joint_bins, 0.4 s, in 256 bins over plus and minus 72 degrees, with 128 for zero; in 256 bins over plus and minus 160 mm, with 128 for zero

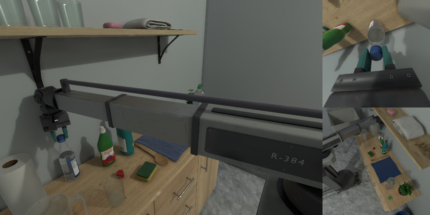R joints -13 224 224 0 -90 23, 875 183 238, 1 0 -100, 18 98 0, 30. Torso joints 747. Base. Camera 150 359 608, 59 -70 -39, -77 -63 -4

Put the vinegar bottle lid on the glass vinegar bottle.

128 128 128 128 128 169 112 128 128 128 128
